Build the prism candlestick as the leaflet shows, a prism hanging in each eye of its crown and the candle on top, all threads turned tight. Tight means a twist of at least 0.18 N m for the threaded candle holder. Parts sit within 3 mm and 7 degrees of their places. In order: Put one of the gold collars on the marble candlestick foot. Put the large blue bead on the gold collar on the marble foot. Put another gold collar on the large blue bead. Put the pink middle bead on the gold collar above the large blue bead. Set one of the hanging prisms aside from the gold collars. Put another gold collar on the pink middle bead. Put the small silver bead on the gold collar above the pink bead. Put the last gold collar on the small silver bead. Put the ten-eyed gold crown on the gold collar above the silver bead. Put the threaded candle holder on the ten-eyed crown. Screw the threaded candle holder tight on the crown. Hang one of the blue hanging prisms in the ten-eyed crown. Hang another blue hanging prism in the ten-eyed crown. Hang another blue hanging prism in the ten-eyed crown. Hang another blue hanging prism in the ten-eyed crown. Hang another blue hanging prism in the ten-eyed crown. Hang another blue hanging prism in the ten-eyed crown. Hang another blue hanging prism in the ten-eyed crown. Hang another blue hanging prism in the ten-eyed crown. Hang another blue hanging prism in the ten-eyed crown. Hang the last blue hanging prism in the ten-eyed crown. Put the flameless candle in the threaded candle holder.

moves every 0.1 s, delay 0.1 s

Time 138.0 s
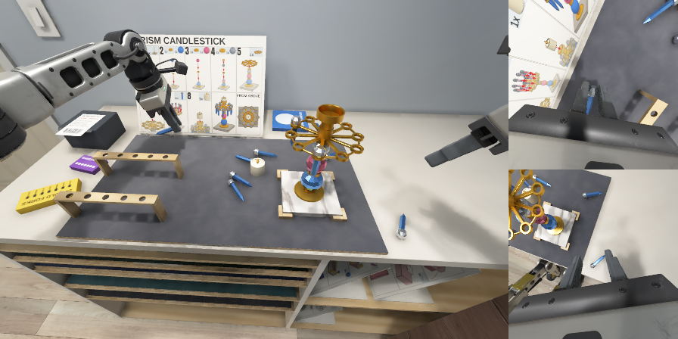C544 R580557317480590538588500547042e630522237 L450581378526596512516508402018e414533302 E503544

L550469469493514475500
L549468469493514475500
L549468469493514475500
L549468469493514475500
L549467469493513475500
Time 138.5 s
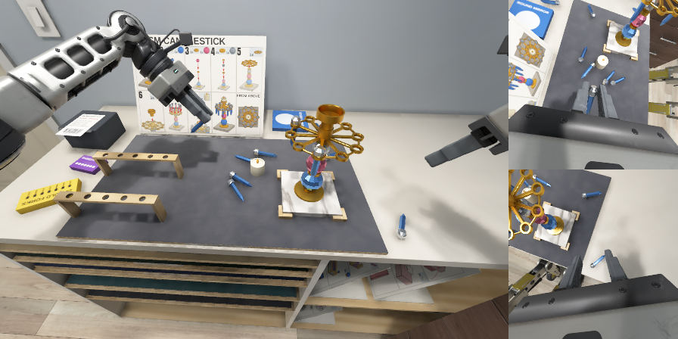C544 R580557317480590538588500547042e630522237 L475565362563577491493494400018e414537302 E503544

L548467470493513476500
L546467470494514476500
L545466470494514475500
L544466470493513475500e523514505
L542469471493513476500
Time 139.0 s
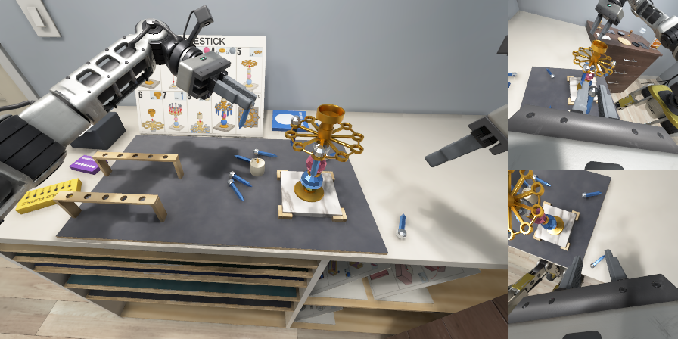C544 R580557317480590538588500547042e630522237 L504545343585534461461493408018e423545304 E503544

L537475473494512478500
L524493483496507486500
L510508493
L502509498500501499500
L501504500
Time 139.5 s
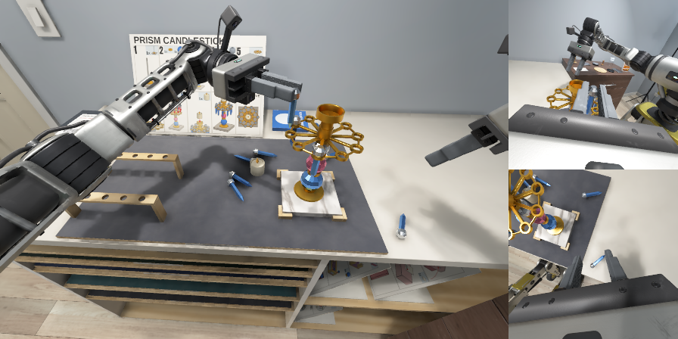C544 R580557317480590538588500547042e630522237 L520536332583504445445500417018e434553305 E503544

hold
hold
L500502500
L501505500
L501509499
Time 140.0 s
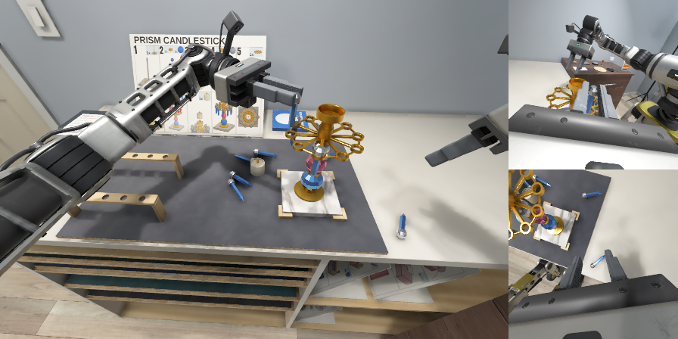C544 R580557317480590538588500547042e630522237 L520537332583504444444500417018e434553305 E503544

L500513499
L499518500
L500522501
L500524500
L500523500
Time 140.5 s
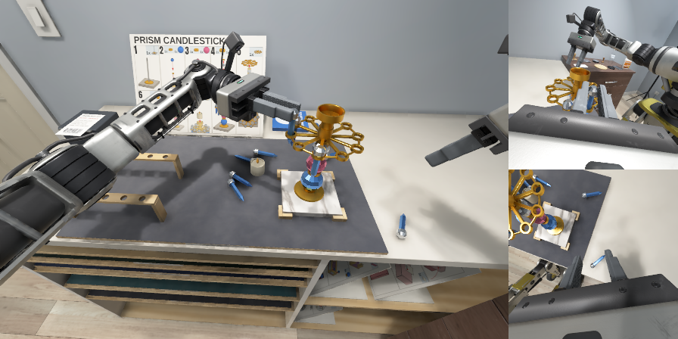C544 R580557317480590538588500547042e630522237 L520546332583504444444500417018e435557304 E503544

L500515500
L500507500500500501510
L500502500500500501506
hold
hold
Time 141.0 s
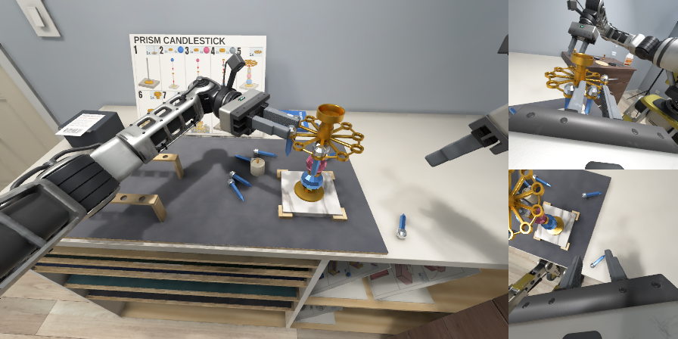C544 R580557317480590538588500547042e630522237 L520553332583504444444500417028e435559303 E503544

hold
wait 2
R494508522501504500488 L490491507
R488516545503507500500 L479483513500499500500
R486519553504508501500e486483542 L472485512499495504500
R487518553504508501500e483485542 L468491506498490509500
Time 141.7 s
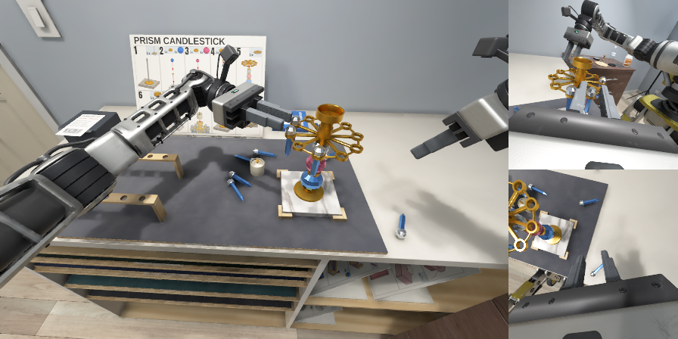C544 R578561327482590540591499542030e628518245 L516549334583504445445500417024e433557303 E503544

R487518552505508501500e481490541 L463498500497483514500
R486518553505508501500 L459505497496478518500
R486518553505508501500 L457507494496477520500
R486518552505508501500 L456508494496477520500
R487518552505508501500 L455507495496477520500
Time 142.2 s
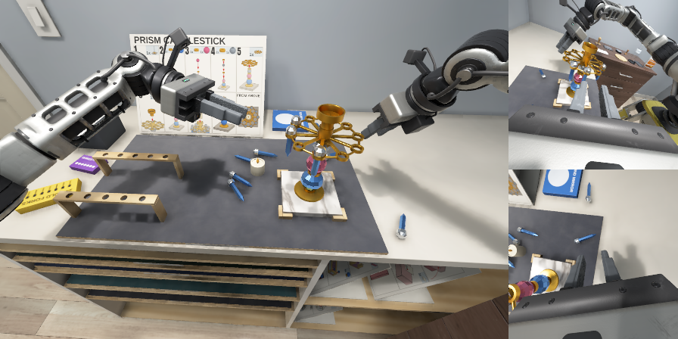C544 R570571356487586549596499528030e617514269 L495549335593527474478483404024e404553292 E503544

R487517553505508501500 L454507494496477521500
R487517553505508501500e462511536 L454508494496477521500
R487518552505509501500 L453507494496477520500
R487519551504509501500 L452507493496477520500
R488520548504507501500 L451507492496477521500
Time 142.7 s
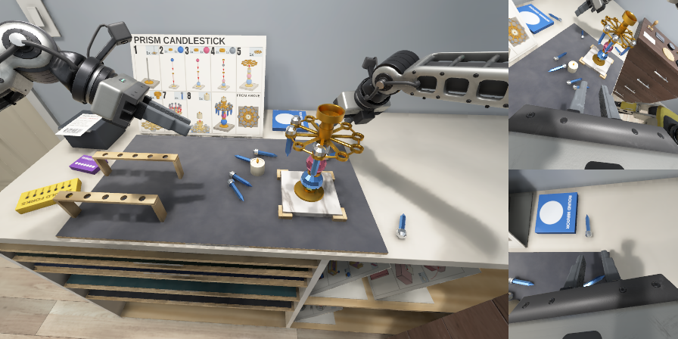C544 R563581385493582557599499513030e597520290 L469553332578562511530478407024e382539272 E503544

R492526533504505501500 L451506492496477521500
R496529518 L451505492496477520500
R499519508 L450505491496476520500
L453505492496478519500
L471503495497487512500
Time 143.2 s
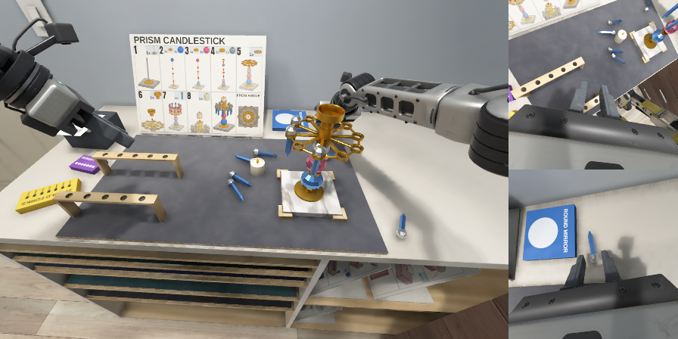C544 R559594400497580560600500505030e579533299 L441556327538586533574494433024e375531258 E503544

L491501498
R501500500500501500500
R500500500 L501500500500500500500
hold
hold
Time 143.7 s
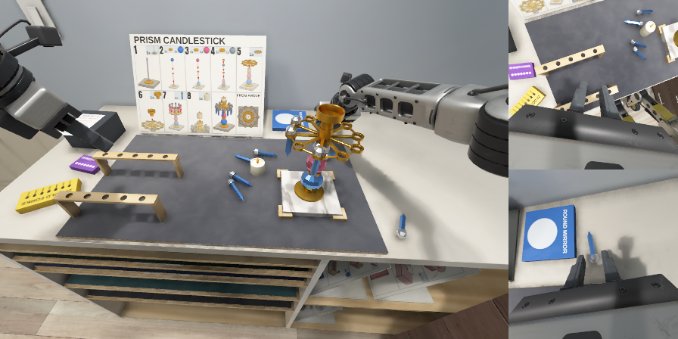C544 R559594400497579561600500504030e579533299 L434557326524591535582500442024e374531256 E503544

R500509501500499500500
R500517501
R500516500
R499509500
R499505501
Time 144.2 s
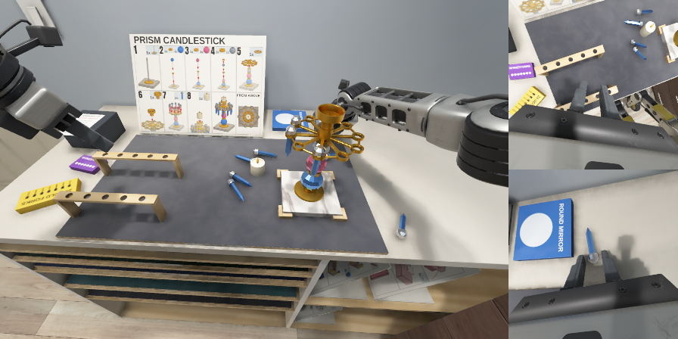C544 R559599400497579561600500505030e577537299 L434557326524591535582500442024e374531256 E503544

R500502501
hold
R501500500500500500479
hold
hold
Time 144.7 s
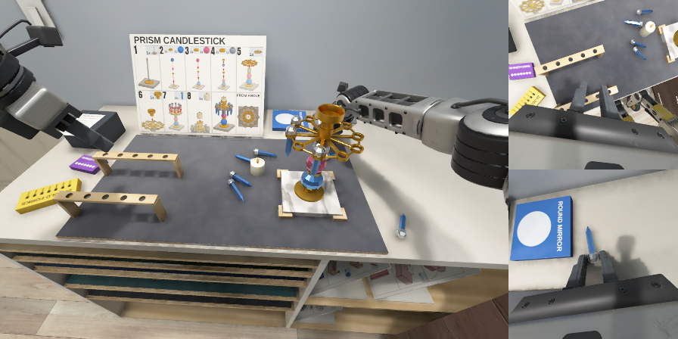C544 R559600400497579561600500505018e577538299 L434557326524591535582500442024e374531256 E503544

hold
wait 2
R500483498
R498466494498503501500
R493462484490509507500
R489468475483515513500
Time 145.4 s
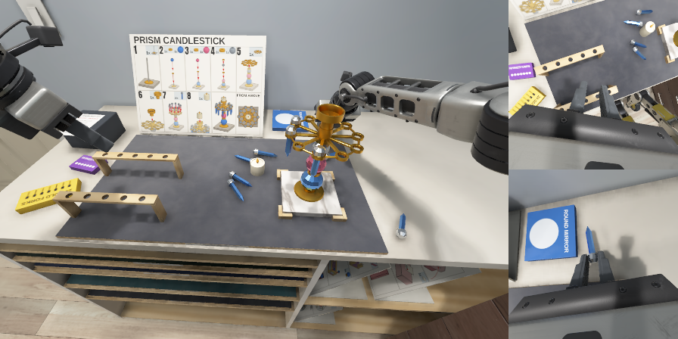C544 R559593399497580560600501503018e580532299 L434557326524591535582500442024e374531256 E503544

R486470470480518516500
R485470468479518516500
R484469468479518516500
R484468469479518517500
R483468469478518517500
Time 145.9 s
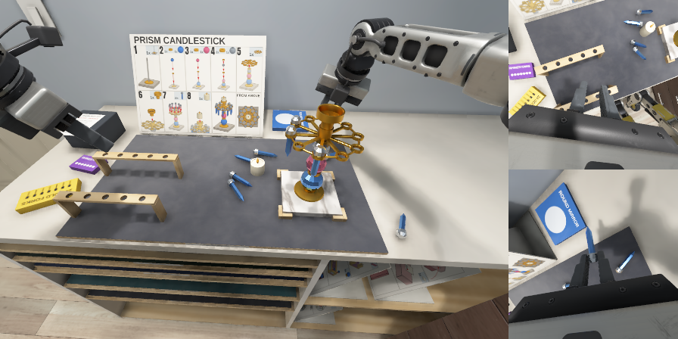C544 R551574382485595528590525463018e581521298 L434557326524591535582500442024e374531256 E503544

R483467468478518516500
R482467468479518516500
R483467469479518516500
R483466470479518517500
R482465470479518517500e512490494
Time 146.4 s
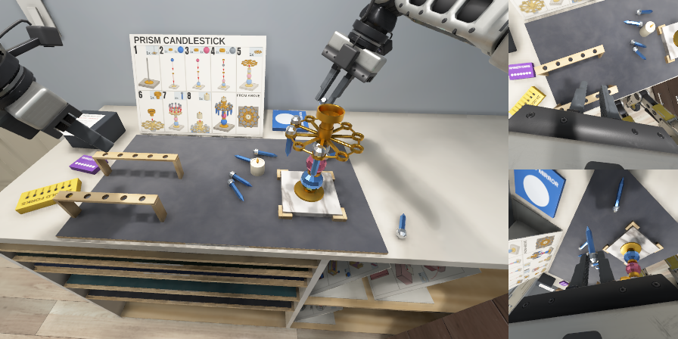C544 R542555365461592500562526426018e582515296 L434557326524591535582500442024e374531256 E503544

R483465470479518517500e516491493
R483465471479518516500e520497490
R483468473479518517500
R485474476480517516500
R490491485487510510500
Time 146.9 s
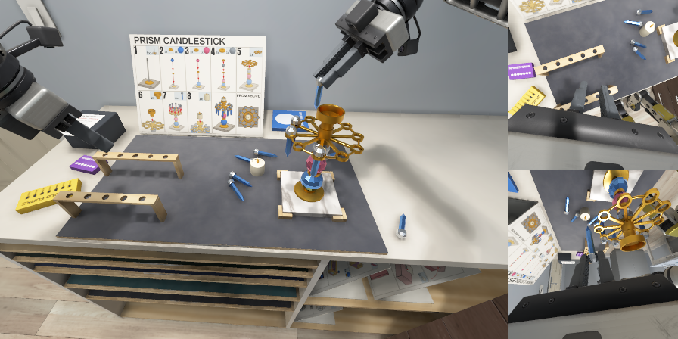C544 R532537349432572487526506404018e592512291 L434557326524591535582500442024e374531256 E503544

R495506493
R498508498499501501500
R500503500
hold
hold
R500503500
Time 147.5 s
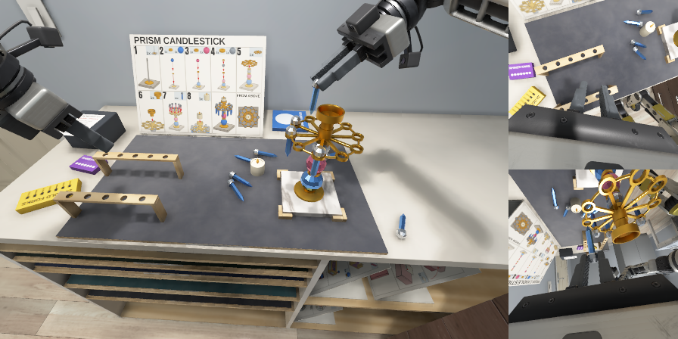C544 R530538346427567486519500402018e597515289 L434557326524591535582500442024e374531256 E503544

R499506500
R499509500
R500513500
R500518500
R500522500
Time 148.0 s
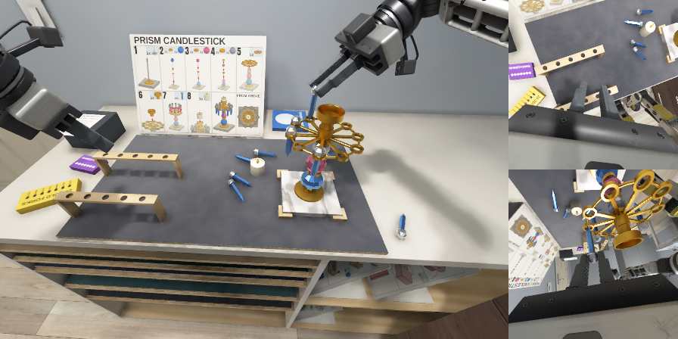C544 R530542346427567486519500402018e598517289 L434557326524591535582500442024e374531256 E503544

R500524500
R500523500
R500515500
R500506500500500500510
R500502500500500500506
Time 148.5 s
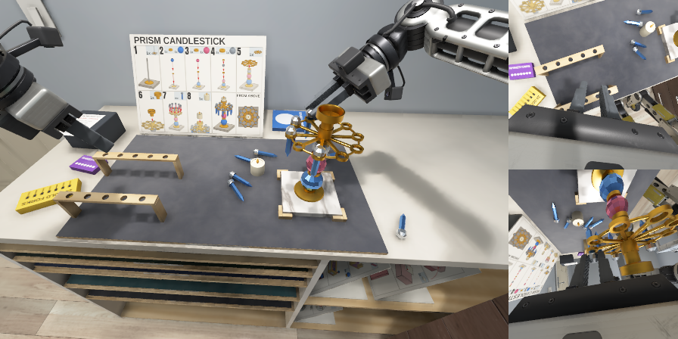C544 R530553346427567486519500402018e599522288 L434557326524591535582500442024e374531256 E503544

hold
hold
hold
hold
R507487504
R513474508
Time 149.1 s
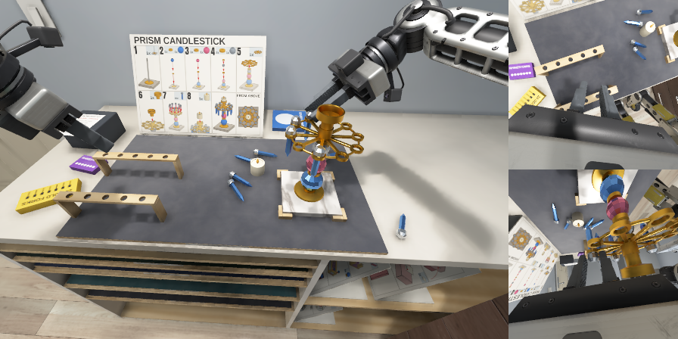C544 R530553346427567485519500402024e599522288 L434557326524591535582500442024e374531256 E503544

R513472511
R513479510501499499500
R524496496505493493500
R536514478509488486500
R543524469511486483500
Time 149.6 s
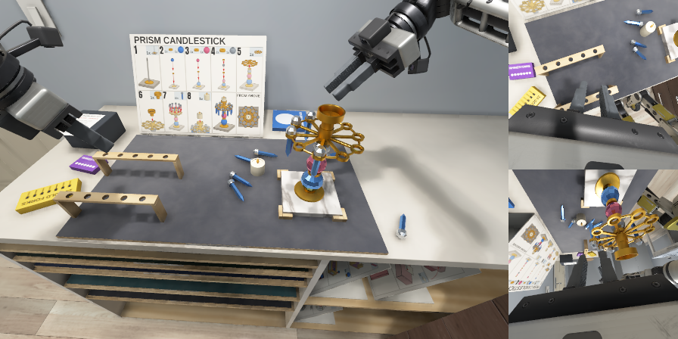C544 R541545348433573484526503404024e597517289 L434557326524591535582500442024e375531256 E503544

R544528466511485483506
R542530466511485483500
R540530465512485483500e529500468
R537532464511485482500e527501465
R534534464511485482500
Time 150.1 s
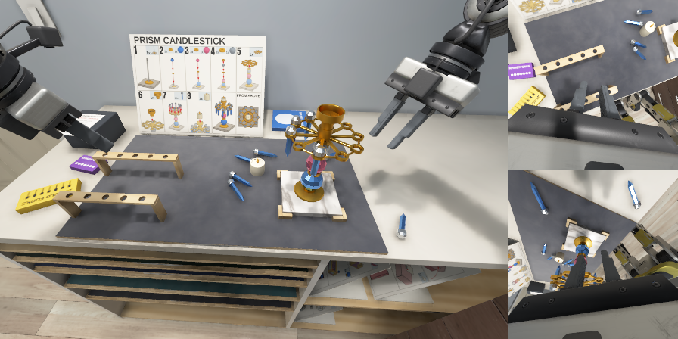C544 R565561329465593489555510417030e615516273 L434557326524591535582500442024e374531256 E503544

R528536464511485483500
R522538464511485483500
R515541465511485482500
R509543468510486483500
R504542478507490489500
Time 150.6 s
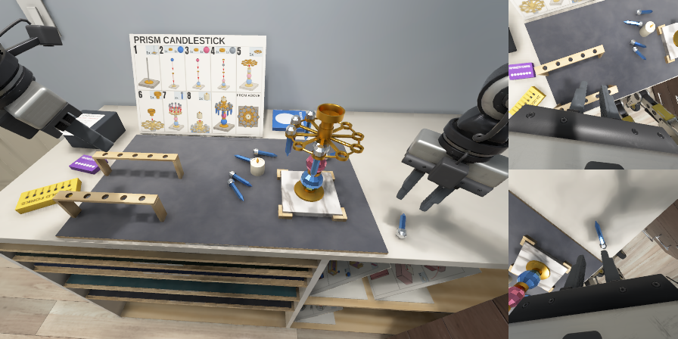C544 R577582309500600505578503438030e626522254 L434557326524591535582500442024e374531257 E503544

R501538488504495495500
R500523494501498498500
hold
R500500500
hold
hold
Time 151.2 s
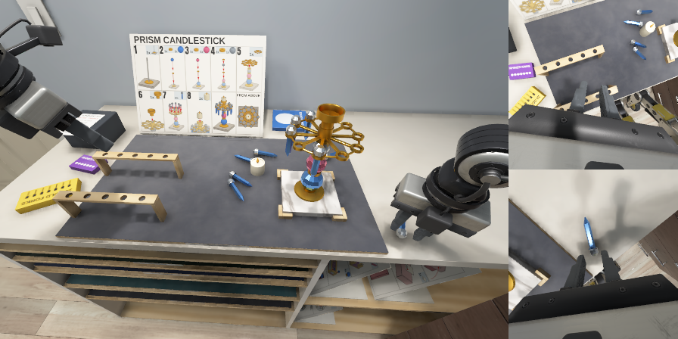C544 R578595304507599511583500444030e627527252 L434557326524591535582500442024e374531257 E503544

hold
R501508501500499500500
R502515501500498500500e500500501
R502514501
R501508501
R500505500
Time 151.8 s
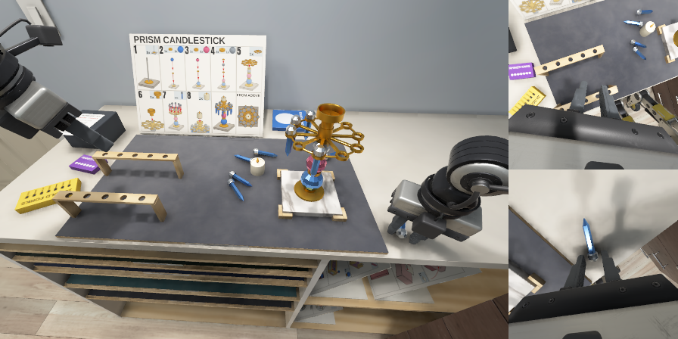C544 R578600304507599511584500445030e627527252 L434557326524591535582500442024e374531256 E503544

hold
R500501500
R500500500500500500480
hold
hold
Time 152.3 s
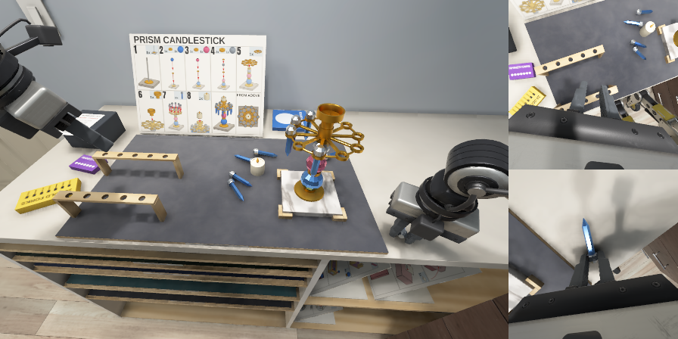C544 R578601304507599511584500445018e627528253 L434557326524591535582500442024e374531256 E503544

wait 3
R498483500500501500500
R496466503499503502500
R491460511493507510500
R486460520486510519500
R482458525484511523500
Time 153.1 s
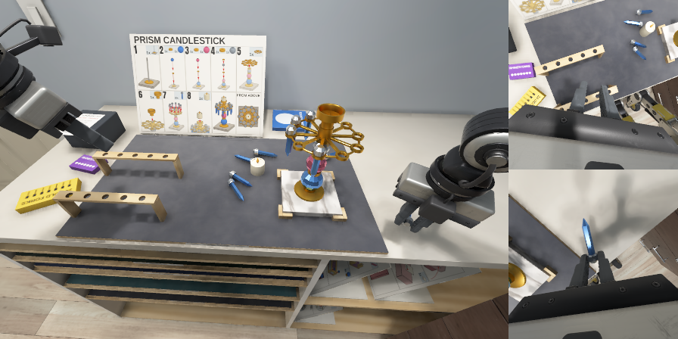C544 R576589306501600506580503441018e627525253 L434557326524590535582500442024e375531257 E503544

R481456527485512524500
R481456527485512524500
R481456527484511524500e485492526
R480456528484511523500
R479456528485512523500
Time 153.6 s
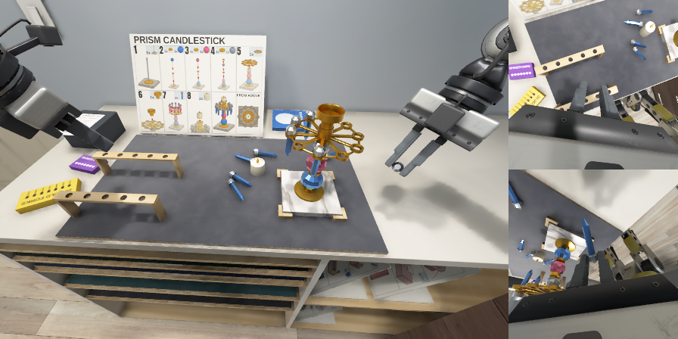C544 R566565321455588482561515422018e620520265 L434557326524591535582500442024e374531256 E503544

R478456527485512524500
R477456528484512524500
R474459528484512523500
R470463527484511523500
R465476524484511523500
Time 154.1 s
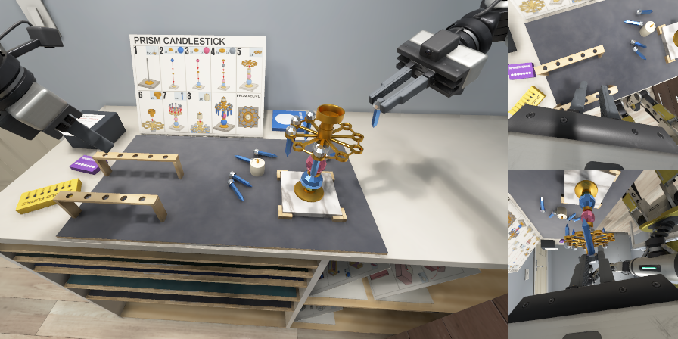C544 R554540337418552475535511407018e610521280 L434557326524591535582500442024e374531256 E503544

R463491520486511521500
R474505512491508513500
R489513505497503505500
R497511501
R499505500
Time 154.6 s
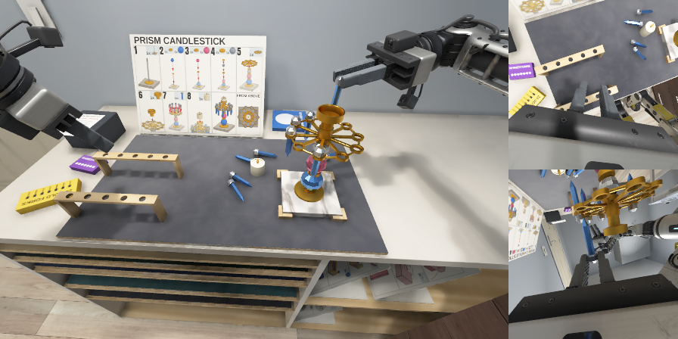C544 R539536346404520481520500402018e604528285 L434557326524591535582500442024e374531256 E503544

hold
hold
R500503500500500499500
R500506500499500499500
R500509500
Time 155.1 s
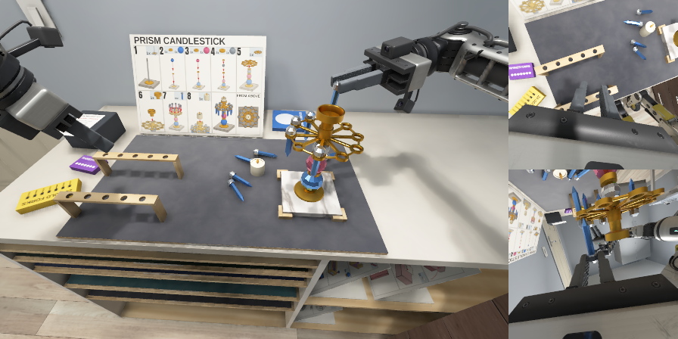C544 R539538346404521481520500402018e604529285 L434557326524591535582500442024e374531256 E503544

R500513500
R500519500
R500523500
R500524500
R500522500
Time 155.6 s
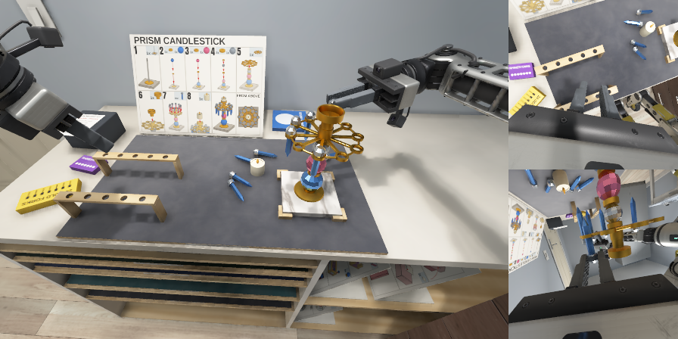C544 R539548346404521481520499402018e604533285 L434557326524591535582500442024e374531256 E503544

R500515501e498502502
R500507501500500500510
R501502501501500500506
R501501500
R500500500500500499500
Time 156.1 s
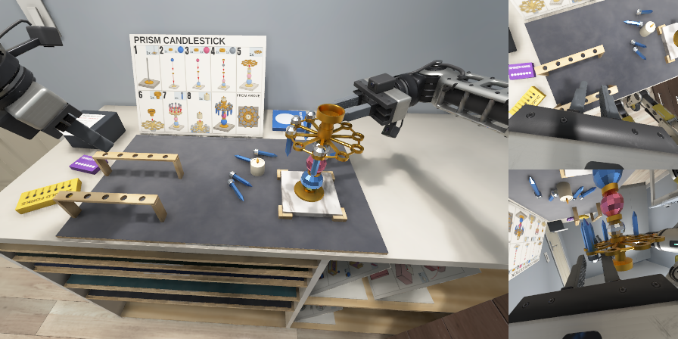C544 R539553346404521480520500402024e604535286 L434557326524591535582500442024e374531256 E503544

hold
hold
R510489502
R520480505
R521484508501499496500
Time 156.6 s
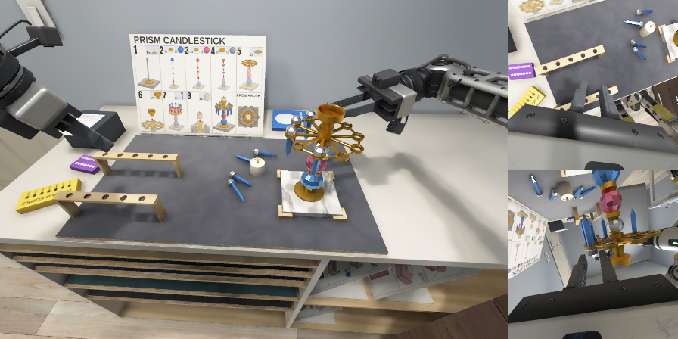C544 R542550346404522481520500402024e604534285 L434557326524591535582500442024e374531256 E503544

R516494512503498491500
R509510515506497482500
R504525517509496474506
R502533516510495471500
R503535513510494471500
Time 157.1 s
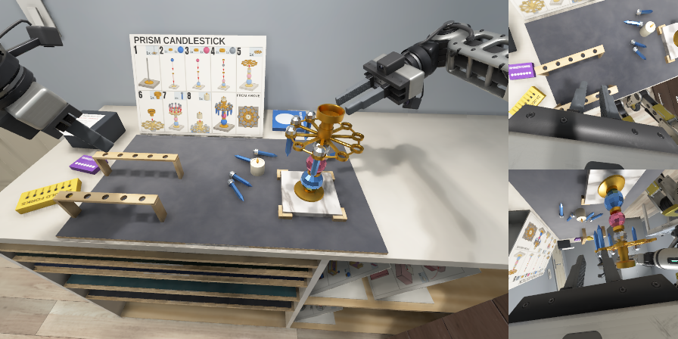C544 R549554354417552480525503403030e594527292 L434557326524591535582500442024e374531256 E503544

R504536512511494471500
R505535511511495470500
R506535511511495470500
R506534510510495471500
R506533509510495471500
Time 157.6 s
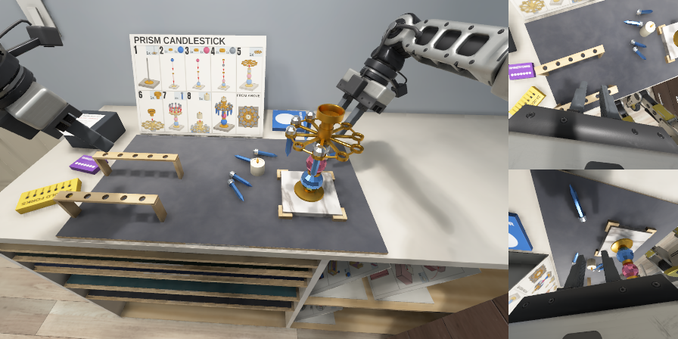C544 R551574360461591487538504408030e586521296 L434557326524591535582500442024e374531257 E503544

R507533509510495473500
R504534507507497481500
R501535504504499490500
R501523501
hold
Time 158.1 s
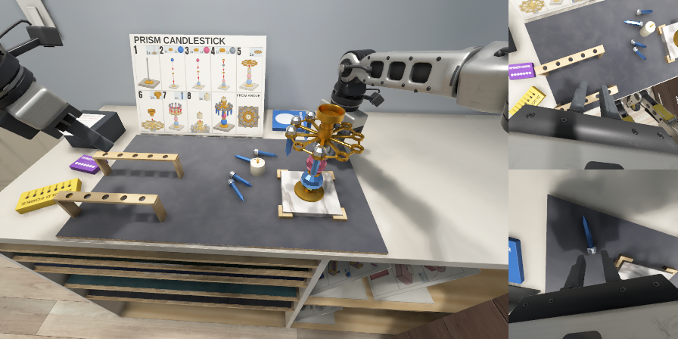C544 R553593364496600498544500410030e579521298 L434557326524591535582500442024e374531256 E503544

hold
hold
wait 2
R499507501
R499514501500501500500
R499514501
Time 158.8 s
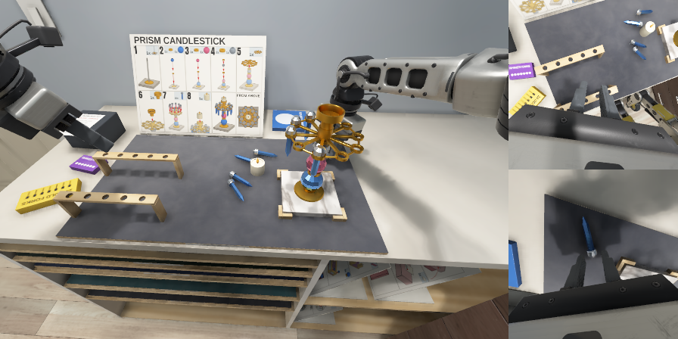C544 R553595364496600498544500410030e579523299 L434557326524591535582500442024e374531257 E503544

R499510501
R499505501
R500502500
hold
hold
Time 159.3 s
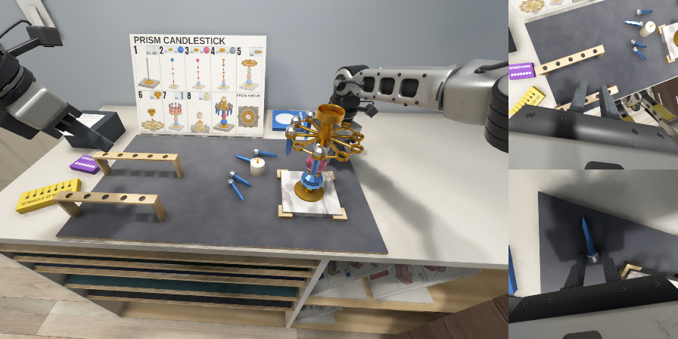C544 R553599364496600498543500410030e578525299 L434557326524591535582500442024e374531256 E503544

R500500500500500500480
hold
hold
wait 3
R501481498499499501500
R503461494498500504500e511477494
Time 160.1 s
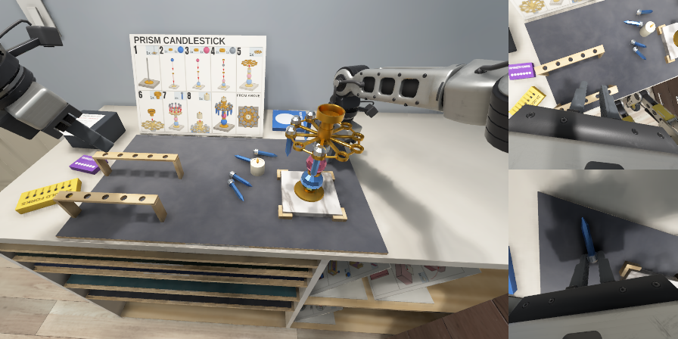C544 R553599364496600498543500410018e578525299 L434557326524591535582500442024e374531256 E503544

R504450485495502515500e526477488
R505448477491503525500
R507446474490504530500
R506445472489504531500
R502446468489504531500
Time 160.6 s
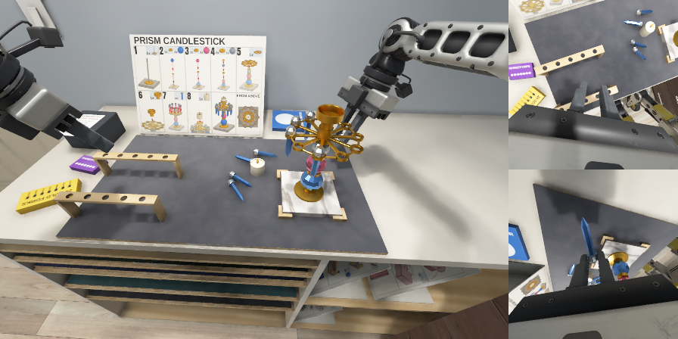C544 R555573355464593489539504408018e593517291 L434557326524591535582500442024e374531256 E503544

R497447465489504530500
R492449461489504530500
R488452458489504531500
R484456457489504531500e532511465
R479462458488504531500e528514465
